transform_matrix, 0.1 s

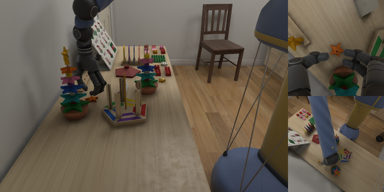R 945 -182 784, 1 1 -100, -66 76 0, 37, tips 0 -31 159, 15 29 160, -15 29 160. Camera 915 714 1245, -21 -85 -49, -97 24 0
matrix: -0.755 -0.656 0.009 0.945 -0.656 0.755 0.010 -0.182 -0.013 0.002 -1.000 0.784; gripper: 0.037; thumb: 0.000 -0.031 0.159; index: 0.015 0.029 0.160; middle: -0.015 0.029 0.160

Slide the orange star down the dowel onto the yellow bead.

matrix: -0.755 -0.655 0.013 0.945 -0.655 0.755 0.008 -0.181 -0.015 -0.003 -1.000 0.782; thumb: 0.000 -0.030 0.159; middle: -0.015 0.029 0.161
